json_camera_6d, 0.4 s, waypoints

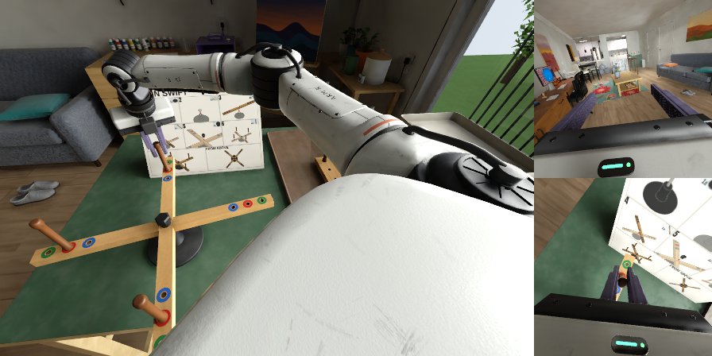R -325 -82 633, -18 49 85, 84 -37 40, 18. L -321 565 -371, -98 -7 17, 17 -68 71, 128. Base. Head -55 44. Camera 538, 0 -72 -69
{"right": {"position": [-0.325, -0.082, 0.633], "rotation": [-0.509, -0.788, 0.345, 0.841, -0.370, 0.395], "gripper": 0.018}, "left": {"position": [-0.321, 0.565, -0.371], "rotation": [-0.070, -0.729, -0.681, 0.171, -0.681, 0.712], "gripper": 0.128}, "base": [0.000, 0.000, 0.000], "head": [-0.960, 0.767]}

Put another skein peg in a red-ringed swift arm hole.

{"right": {"position": [-0.325, -0.081, 0.634], "rotation": [-0.509, -0.788, 0.346, 0.841, -0.369, 0.396], "gripper": 0.036}, "left": {"position": [-0.321, 0.566, -0.371], "rotation": [-0.070, -0.729, -0.681, 0.171, -0.681, 0.712], "gripper": 0.128}, "base": [0.000, 0.000, 0.000], "head": [-0.958, 0.767]}
